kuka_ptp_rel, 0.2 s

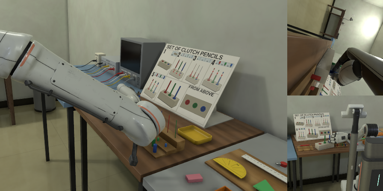R joints 0 -6 129 58 93 137, 505 270 76, 68 67 -29, -67 73 11, 0, tips 18 55 176, 23 80 178, 9 64 89, -14 61 79, -31 60 72. Torso joints 162. Camera 249 -454 388, 34 89 -32, 94 -34 6

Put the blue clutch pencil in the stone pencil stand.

PTP_REL {A1 0.11, A2 -0.39, A3 -0.24, A4 -0.13, A5 0.28, A6 0.44}
GRIP(0.1)
SET_thumb({thumb_x -4.4, thumb_y -15.7, thumb_z 5.1})
SET_index({index_x -2.6, index_y 17.2, index_z 6.6})
